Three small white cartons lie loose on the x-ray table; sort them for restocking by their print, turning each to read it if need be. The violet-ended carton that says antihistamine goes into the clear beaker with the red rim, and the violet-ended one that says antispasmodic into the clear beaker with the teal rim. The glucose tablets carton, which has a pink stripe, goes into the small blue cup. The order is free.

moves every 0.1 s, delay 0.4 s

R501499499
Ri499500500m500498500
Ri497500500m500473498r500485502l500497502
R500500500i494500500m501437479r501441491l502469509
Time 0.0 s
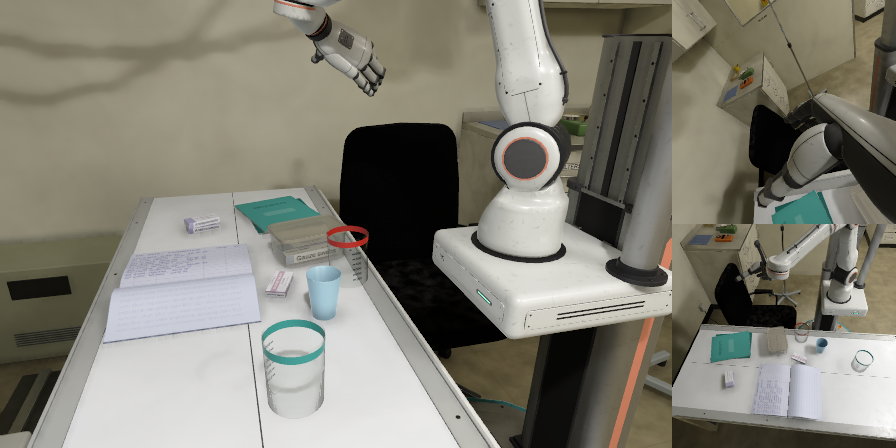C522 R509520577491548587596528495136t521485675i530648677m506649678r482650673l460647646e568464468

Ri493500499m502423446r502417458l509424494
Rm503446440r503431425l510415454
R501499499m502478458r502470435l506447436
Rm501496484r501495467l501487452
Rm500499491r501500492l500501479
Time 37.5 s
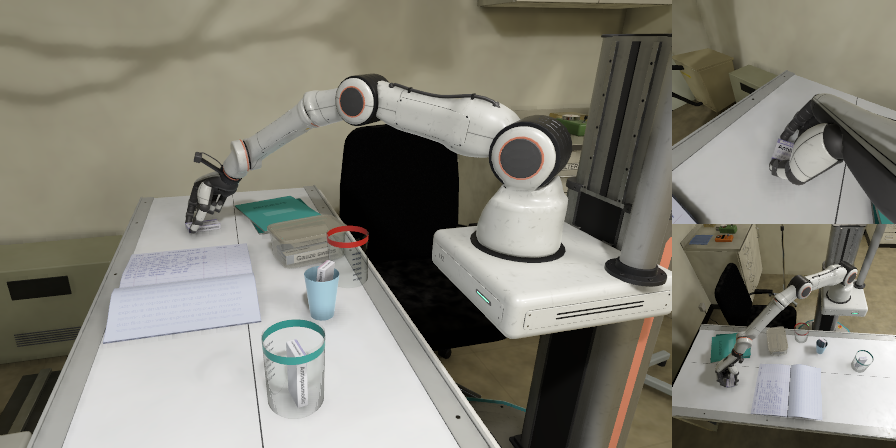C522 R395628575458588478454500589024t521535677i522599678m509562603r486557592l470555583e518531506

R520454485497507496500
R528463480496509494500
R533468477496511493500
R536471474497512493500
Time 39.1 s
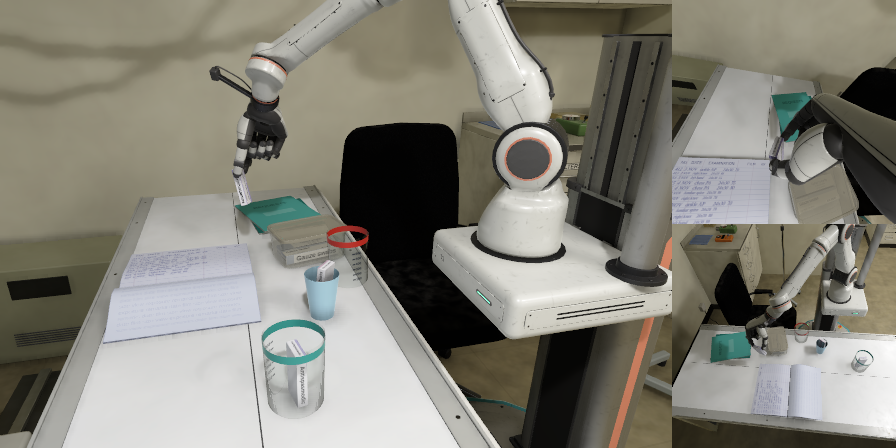C522 R446577538466594492514513598024t521535677i522599678m509562603r486557592l469555583e553469471

R546491467502514498500
R546493467503514498500
R546495467503514498500
R546497468502514499500
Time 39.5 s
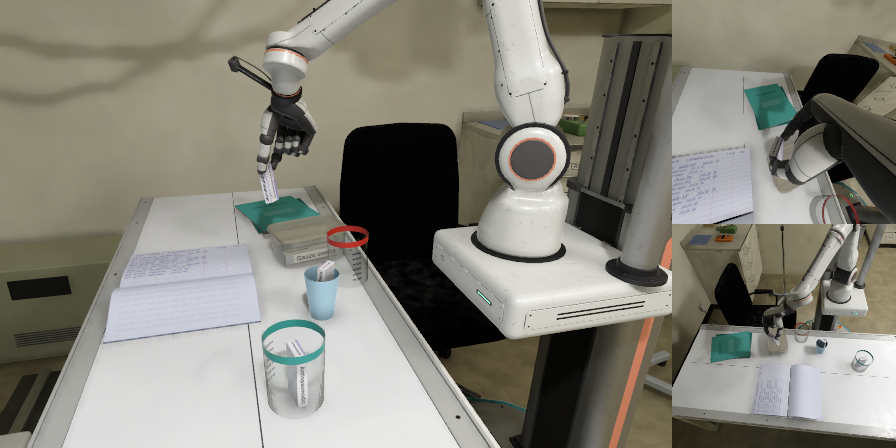C522 R466572525466594502534510593024t521535677i522599678m509562603r486557592l469555583e568463462

R547501467503514499500
R546504467503513499500
R540508471503512499500
R535511476502511499500
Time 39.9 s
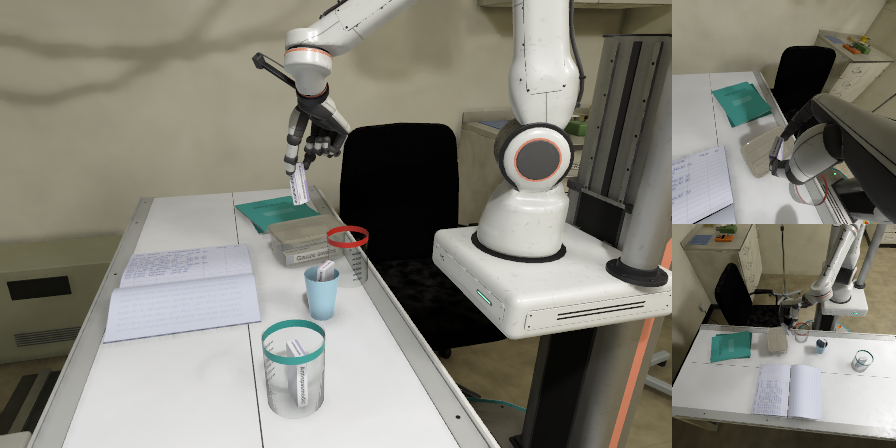C522 R485569511468594514553505585024t521535677i522599678m509562603r486557592l469555583e582460456

R526511482501509498500
R519509487500507498500
R511507492500504499500
R505504497
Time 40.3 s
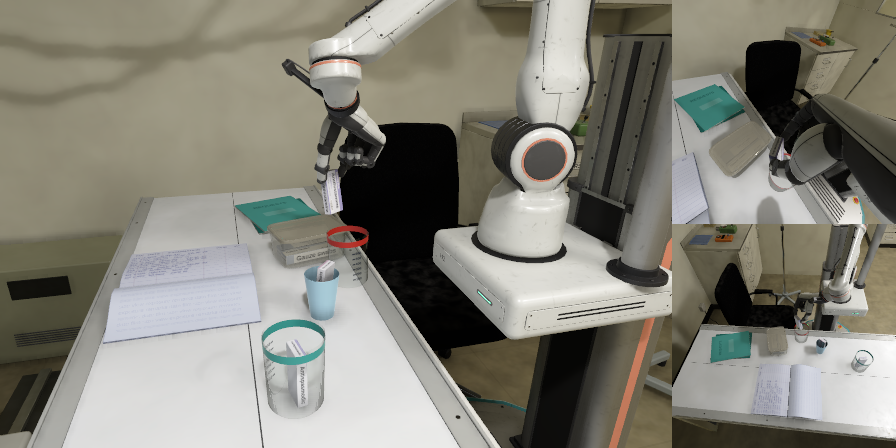C522 R503572499471592525567501574024t521535677i522599678m509562603r486557592l469555583e591460455

R502501499
R501500500499500499500
hold
R500500500
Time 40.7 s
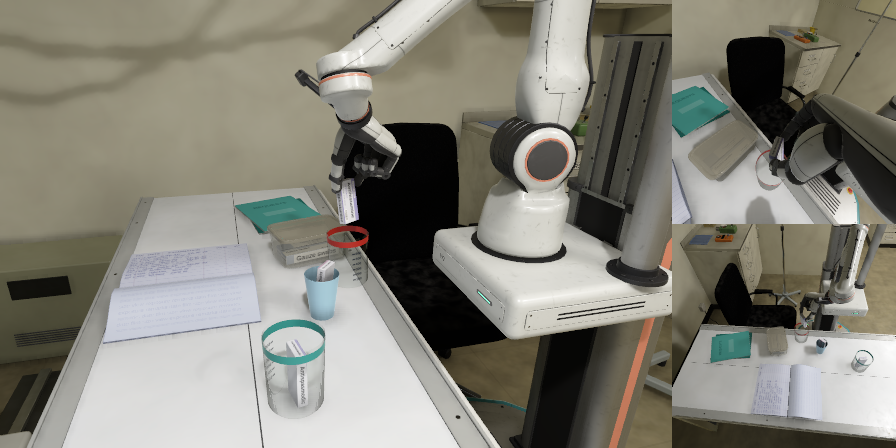C522 R509575496473592528572500569024t521535677i522599678m509562603r486557592l469555583e591460455

hold
hold
R500500501
R499501501
hold
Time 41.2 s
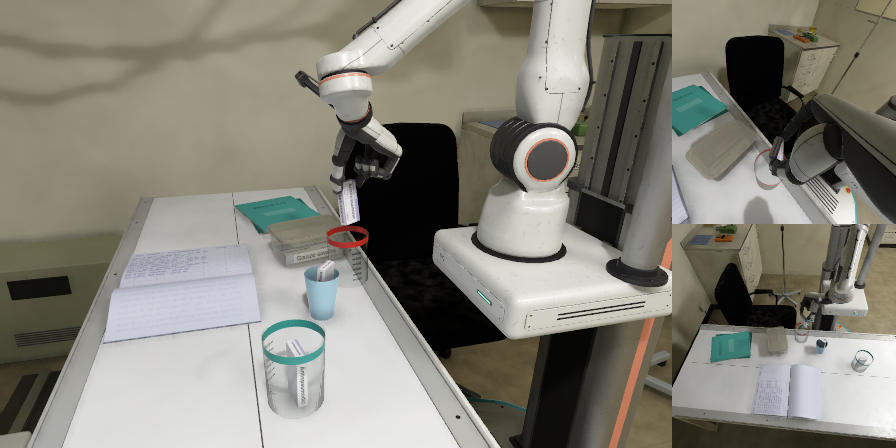C522 R509575496474593527572500569024t521535677i522599678m509562603r486557592l469555583e591460455

hold
hold
R497503502
R494507504
R493513505
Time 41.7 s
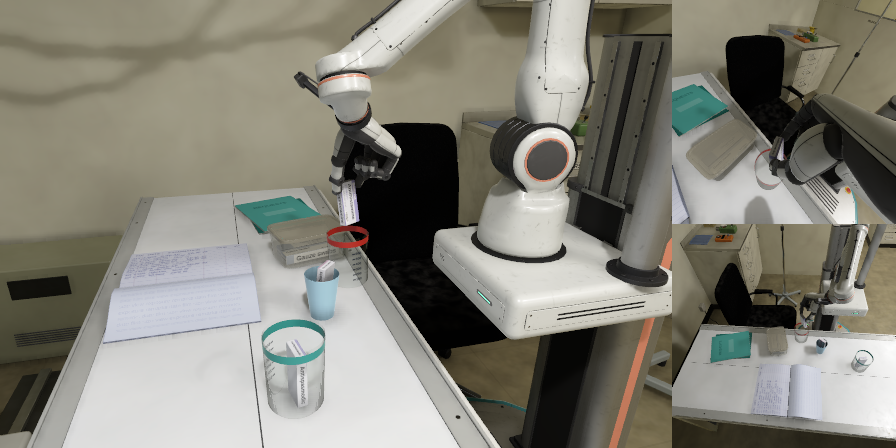C522 R509575496474593527572500569024t521535677i522599678m509562603r486557592l469555583e590460455

R494518504
R498524502
R503528500
R507529499
R507526499
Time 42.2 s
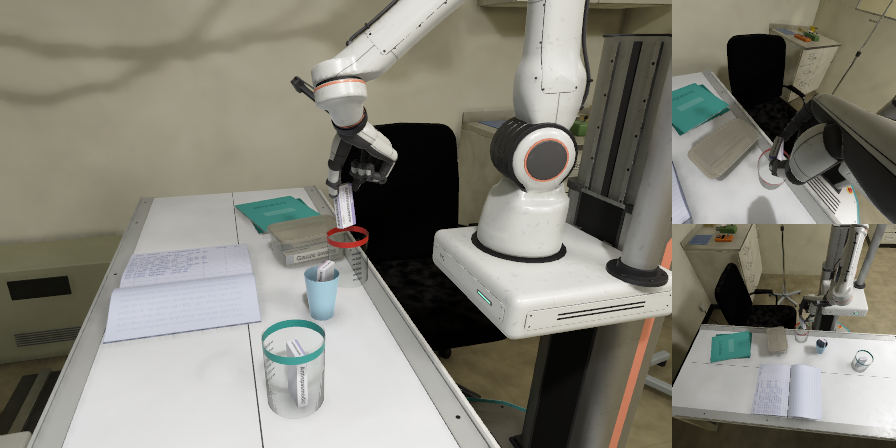C522 R506579497474593527572500569024t521535677i522599678m509562603r486557592l469555583e583460455

R505521499
R504517499
R502512500
R501508500
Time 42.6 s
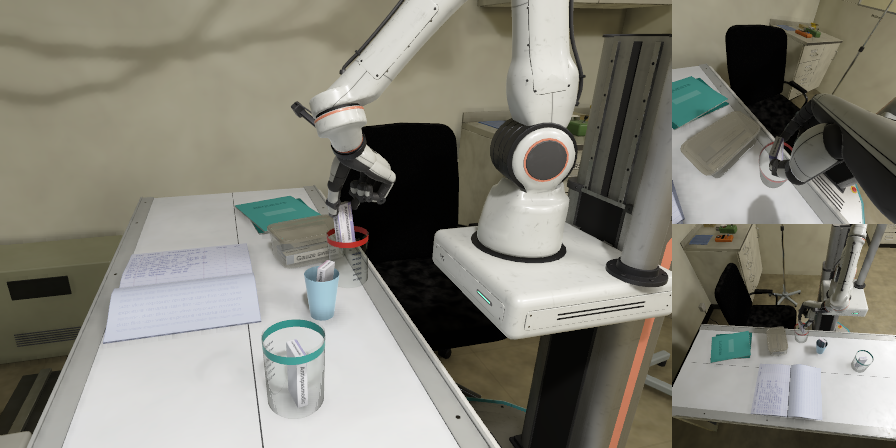C522 R507592497474593528572500569024t521535677i522599678m509562603r486557592l469555583e575461455

hold
R501500500
hold
hold
